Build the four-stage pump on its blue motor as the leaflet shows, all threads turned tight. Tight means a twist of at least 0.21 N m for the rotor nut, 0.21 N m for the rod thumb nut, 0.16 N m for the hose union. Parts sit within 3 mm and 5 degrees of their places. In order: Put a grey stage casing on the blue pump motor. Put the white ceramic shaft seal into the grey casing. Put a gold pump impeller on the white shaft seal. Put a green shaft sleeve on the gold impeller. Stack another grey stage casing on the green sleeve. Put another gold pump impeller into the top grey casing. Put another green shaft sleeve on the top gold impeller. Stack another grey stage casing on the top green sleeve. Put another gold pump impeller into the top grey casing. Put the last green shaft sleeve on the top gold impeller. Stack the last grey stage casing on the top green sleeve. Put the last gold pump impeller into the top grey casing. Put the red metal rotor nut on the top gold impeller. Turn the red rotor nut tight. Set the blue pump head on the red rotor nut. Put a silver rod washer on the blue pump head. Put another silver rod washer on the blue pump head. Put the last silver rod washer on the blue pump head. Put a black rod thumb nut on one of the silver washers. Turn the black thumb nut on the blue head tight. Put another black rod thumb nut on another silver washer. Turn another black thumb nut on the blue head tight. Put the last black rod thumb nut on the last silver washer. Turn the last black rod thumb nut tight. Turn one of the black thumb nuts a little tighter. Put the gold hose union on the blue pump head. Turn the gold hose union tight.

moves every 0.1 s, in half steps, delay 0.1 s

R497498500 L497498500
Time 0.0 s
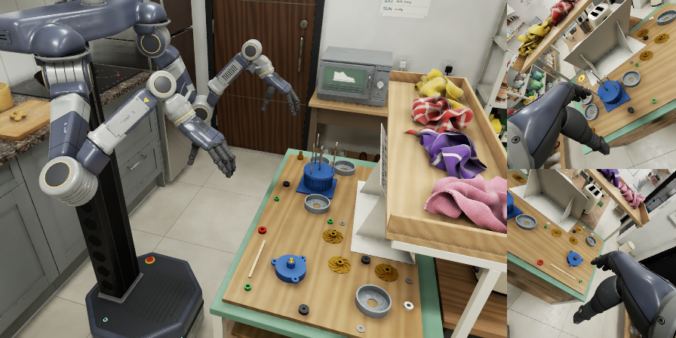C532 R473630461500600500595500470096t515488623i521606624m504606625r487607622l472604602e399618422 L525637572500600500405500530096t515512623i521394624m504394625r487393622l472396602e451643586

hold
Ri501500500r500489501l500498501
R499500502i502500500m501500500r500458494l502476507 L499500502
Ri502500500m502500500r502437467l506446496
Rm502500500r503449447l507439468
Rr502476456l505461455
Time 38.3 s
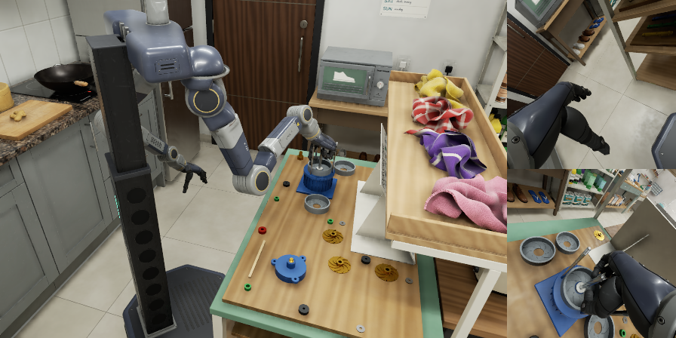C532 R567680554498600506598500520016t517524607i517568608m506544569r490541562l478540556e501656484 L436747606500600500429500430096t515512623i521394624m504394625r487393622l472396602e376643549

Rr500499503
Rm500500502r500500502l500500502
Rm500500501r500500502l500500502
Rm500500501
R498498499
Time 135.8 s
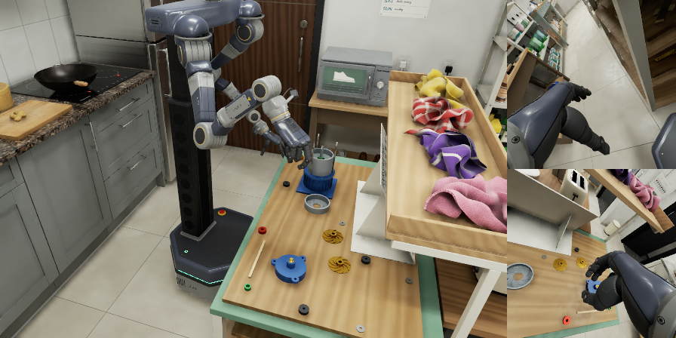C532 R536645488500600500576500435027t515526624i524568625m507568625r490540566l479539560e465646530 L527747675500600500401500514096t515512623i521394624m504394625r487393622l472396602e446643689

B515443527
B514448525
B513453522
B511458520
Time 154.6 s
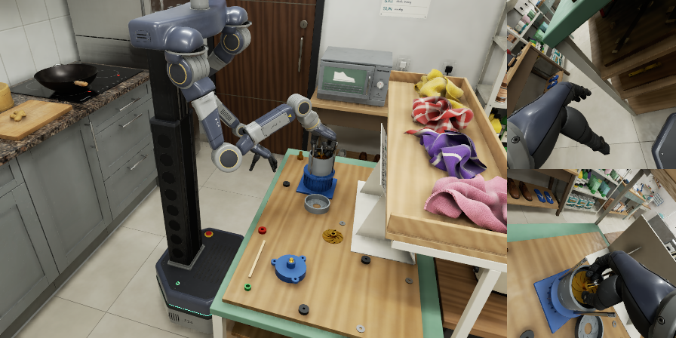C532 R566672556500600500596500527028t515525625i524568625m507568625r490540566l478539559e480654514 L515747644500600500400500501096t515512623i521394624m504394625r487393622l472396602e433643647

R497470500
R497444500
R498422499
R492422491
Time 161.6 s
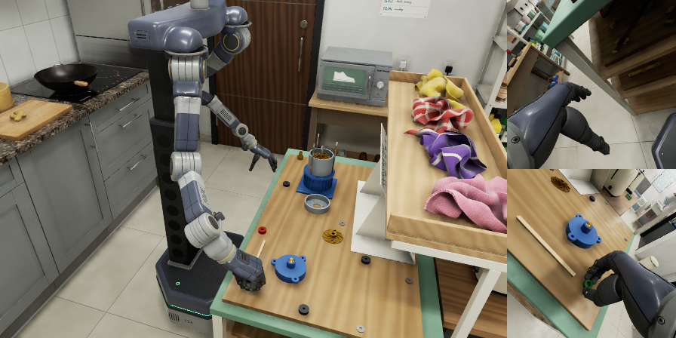C532 R499707428500600500600500495012t515533625i524561626m506559625r490541561l479540555e449654498 L515747644500600500400500501096t515512623i521394624m504394625r487393622l472396602e433643647

R499486502t500506498r500501499
R500470503
R504446508
R509426520
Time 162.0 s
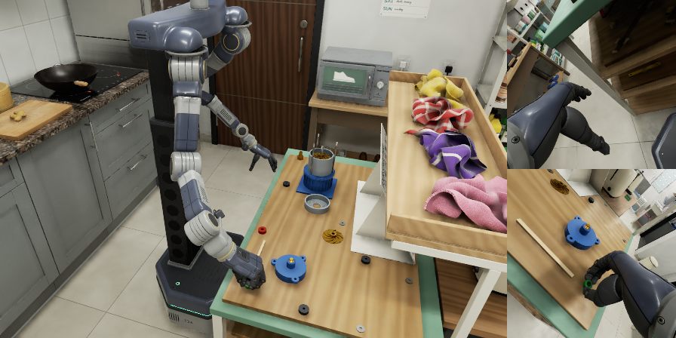C532 R499702428500600500600500495012t515533624i523561625m506560625r490542559l478540554e449654498 L515747644500600500400500501096t515512623i521394624m504394625r487393622l472396602e433643647

R522428546500498500500
R533440571500494500500
R542452585500492500500
R545462591500492500500
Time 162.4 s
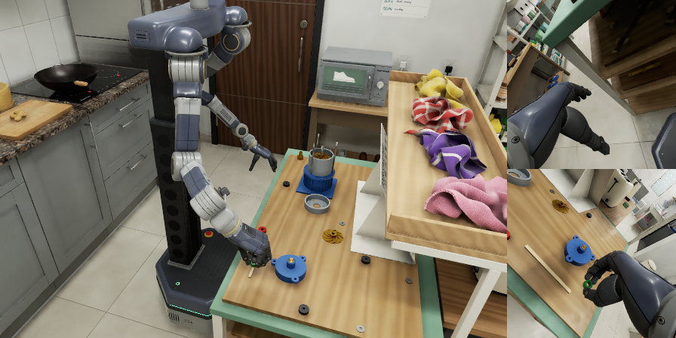C532 R505688439500600499600500498012t515533624i523561625m506560625r490542559l478540554e450657505 L515747644500600500400500501096t515512623i521394624m504394625r487393622l472396602e433643647

R548468593500494500500
R548468590500494500500
R548466590501492498500
R545466591503492500500e500506523
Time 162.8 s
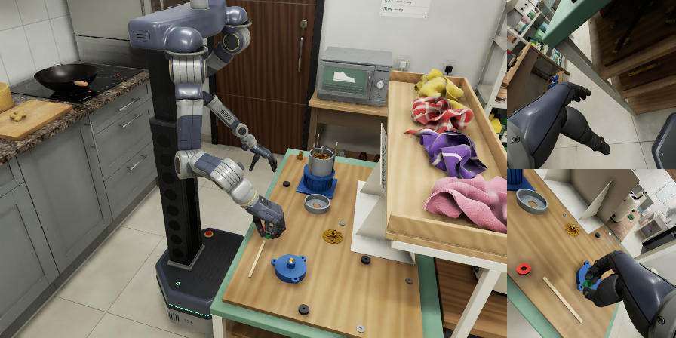C532 R516680459500600499600500503012t515533624i523561625m506560625r490542559l478540554e451660514 L515747644500600500400500501096t515512623i521394624m504394625r487393622l472396602e433643647

R545468591502494501500e499504520
R545468591500494500500e503504518
R547466592500492500500
R547466592500492500500
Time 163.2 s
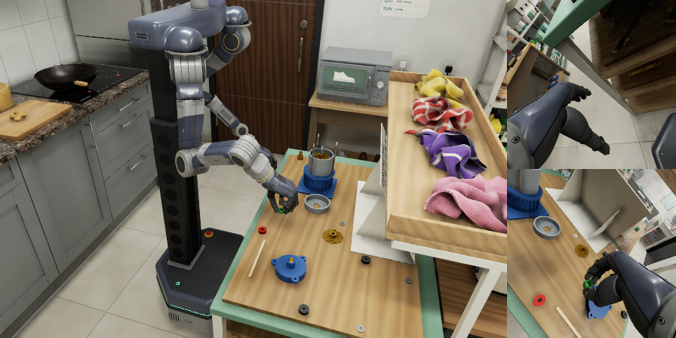C532 R525674477500600499600500508012t515533624i523561625m506560625r490542559l478540554e451661517 L515747644500600500400500501096t515512623i521394624m504394625r487393622l472396602e433643647

R545468591501494498500
R545468591501494498500
R546466589500494500500
R546466589500494500500
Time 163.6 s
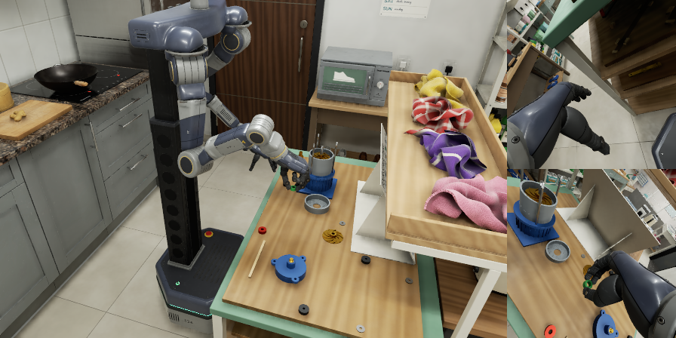C532 R536666499500600499599500513012t515533624i523561625m506560625r490542559l478540554e456660516 L515747644500600500400500501096t515512623i521394624m504394625r487393622l472396602e433643647

R546466589500492500500
R545466591500492497500
R545468591500494497500e552480470
R545468591500494500500
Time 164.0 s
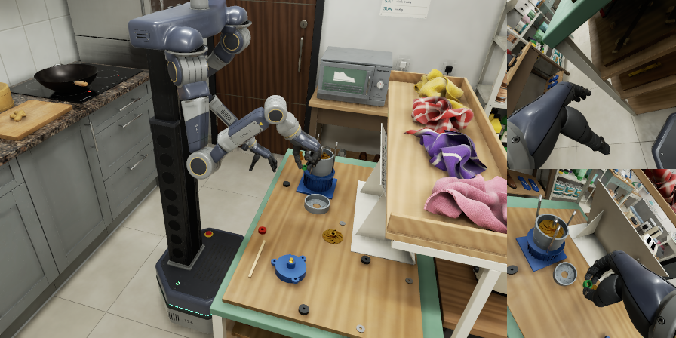C532 R547659519500600499598500519012t515533624i523561625m506560625r490542559l478540554e466657510 L515747644500600500400500501096t515512623i521394624m504394625r487393622l472396602e433643647

R545466591500494500500
R545466591501494498500
R545468591501492498500
R543472587500492500500
